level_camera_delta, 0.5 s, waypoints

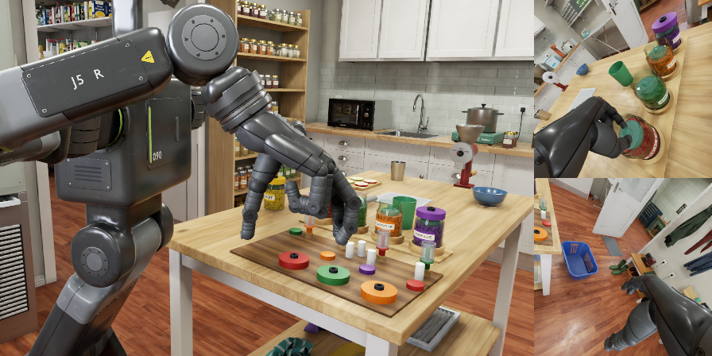R 36 163 474, 0 100 0, 100 0 1, 91, tips 15 -6 124, 24 100 125, 6 100 125, -10 41 66, -21 39 60. L 210 356 1473, 0 100 -1, -100 0 -8, 4, tips 15 -34 124, 16 -61 125, 7 -44 63, -10 -42 56, -22 -41 51. Base. Camera 480, 1 21 98, 100 -3 0

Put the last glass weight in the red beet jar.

R500500500500500500501t500500500i500500500m500500500r500500500l500500500 L500496500500500500504t500502500i500498500m500500500r500500500l500500500 B500500500
